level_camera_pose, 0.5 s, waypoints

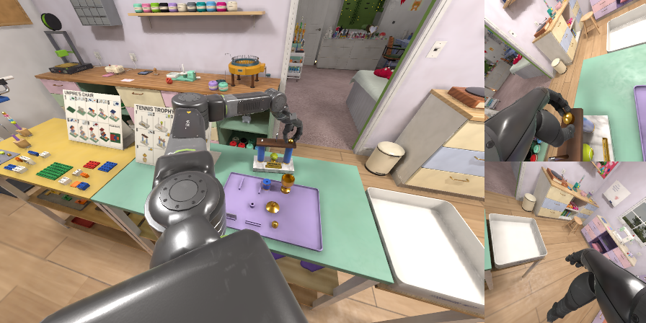R 504 231 -87, 0 100 0, 91 0 41, 96, tips 15 -12 123, 21 106 124, 4 106 125, -13 107 122, -28 104 102. L 213 446 627, 0 100 0, -92 0 -40, 25, tips 16 -27 123, 24 -67 125, 6 -67 125, -10 -42 56, -22 -42 51. Base. Head 66 42. Camera 612, -1 68 73, 100 1 0
R626558228500600500591500541096t500500500i500500500m500500500r500500500l500500500 L553612407500600500408500460025t500500500i500500500m500500500r500500500l500500500 B500500500 E500500

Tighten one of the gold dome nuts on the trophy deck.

L554612407500600500471500404027t499501501i500500501m501499500r500502507l501502505
